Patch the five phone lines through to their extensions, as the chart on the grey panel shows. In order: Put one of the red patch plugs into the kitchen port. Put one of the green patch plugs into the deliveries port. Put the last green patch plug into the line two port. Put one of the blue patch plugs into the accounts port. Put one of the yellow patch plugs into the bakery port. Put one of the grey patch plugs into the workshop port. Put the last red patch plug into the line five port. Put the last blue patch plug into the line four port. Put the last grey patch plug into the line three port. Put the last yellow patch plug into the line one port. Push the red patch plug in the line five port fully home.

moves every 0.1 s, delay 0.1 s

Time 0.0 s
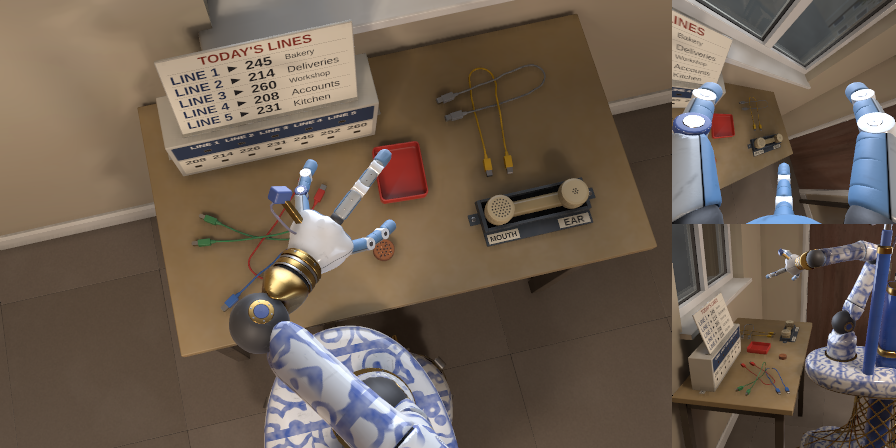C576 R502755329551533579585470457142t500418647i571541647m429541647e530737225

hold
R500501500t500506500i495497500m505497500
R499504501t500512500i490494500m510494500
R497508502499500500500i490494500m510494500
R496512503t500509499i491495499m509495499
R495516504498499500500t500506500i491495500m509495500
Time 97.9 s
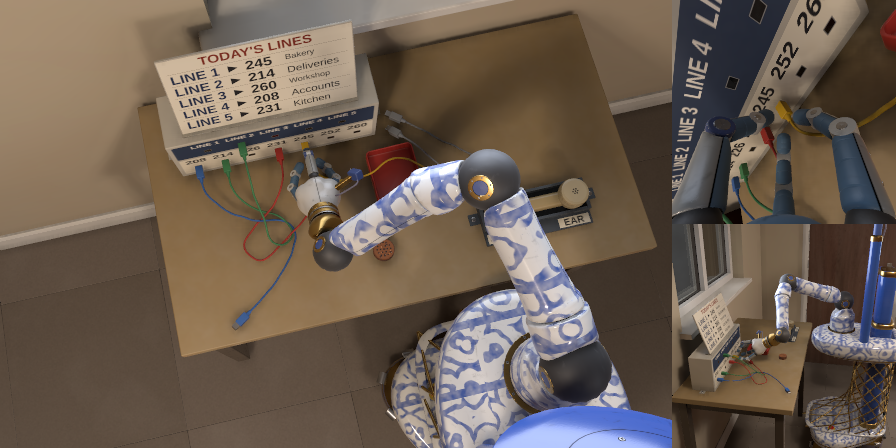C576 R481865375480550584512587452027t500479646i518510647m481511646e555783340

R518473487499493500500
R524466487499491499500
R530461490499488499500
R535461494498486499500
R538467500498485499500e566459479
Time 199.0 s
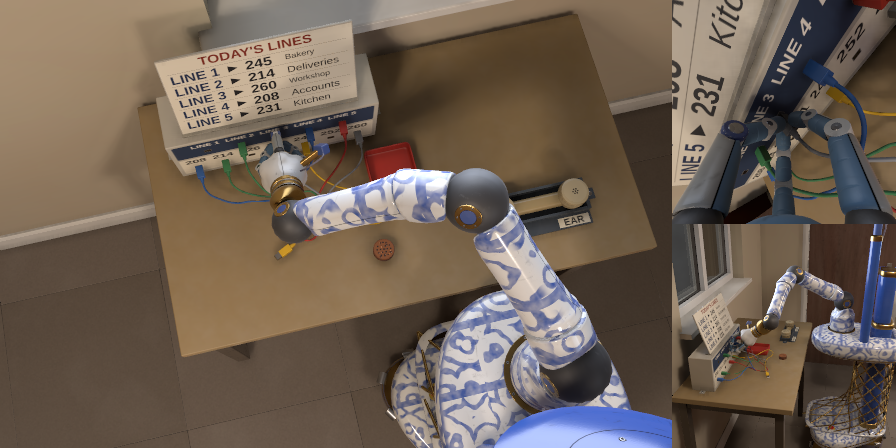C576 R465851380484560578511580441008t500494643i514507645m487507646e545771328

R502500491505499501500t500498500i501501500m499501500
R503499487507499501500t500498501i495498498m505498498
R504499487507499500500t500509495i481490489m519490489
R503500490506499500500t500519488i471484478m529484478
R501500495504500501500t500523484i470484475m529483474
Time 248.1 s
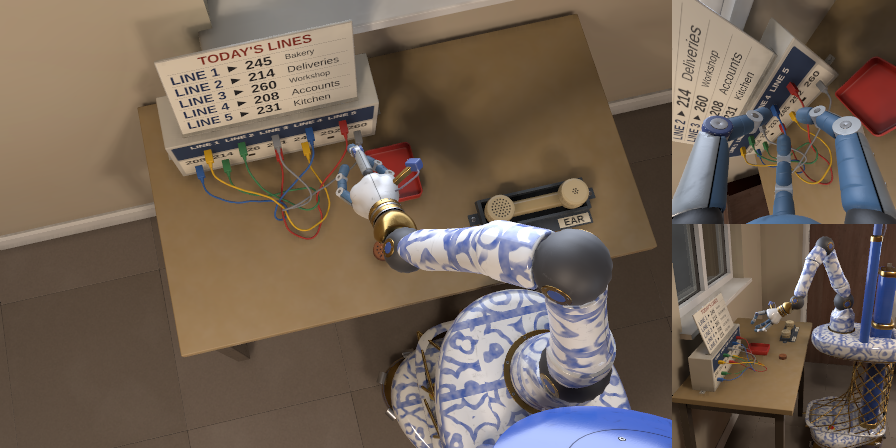C576 R504831362467555577521584450036t500474647i523513647m478513646e573733289

R504479483498493498500t500494500i505503500m495503500
R503486489498495499500
R502493495
hold
hold
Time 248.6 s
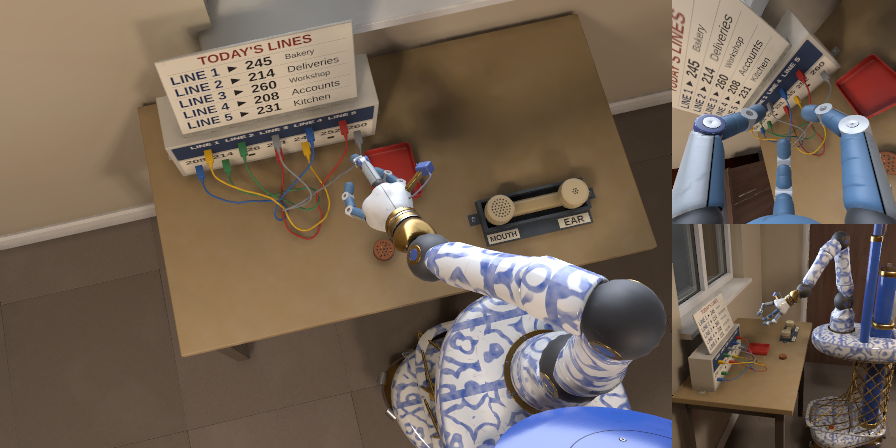C576 R505822355461557572527582450048t500467647i528516647m472516646e580730278

hold
hold
hold
hold
hold
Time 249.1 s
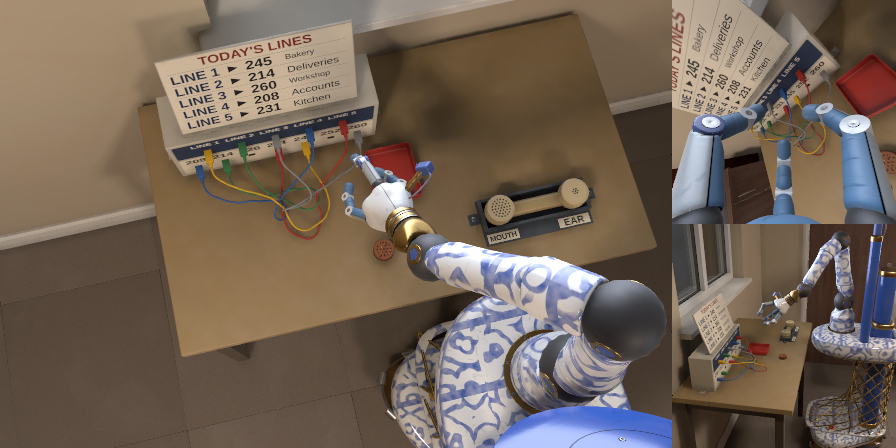C576 R505823355461557572527582450049t500467647i528516647m472516646e580730278

hold
hold
hold
hold
hold
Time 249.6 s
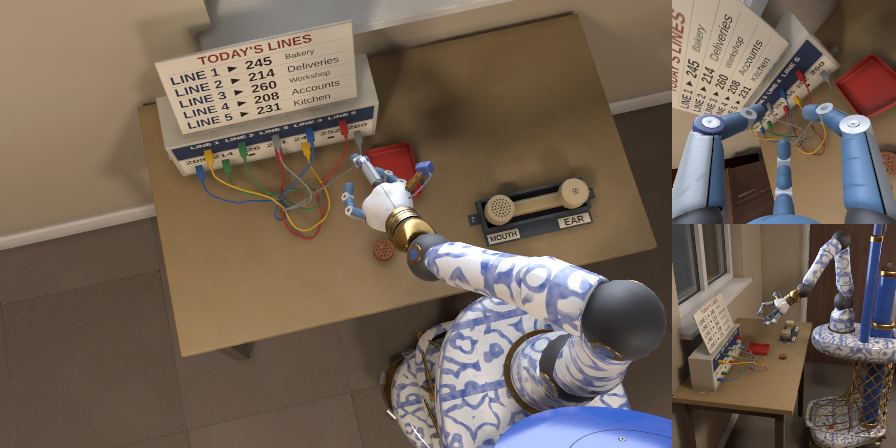C576 R505823355461557572527582450049t500467647i528516647m472516646e580730278

done
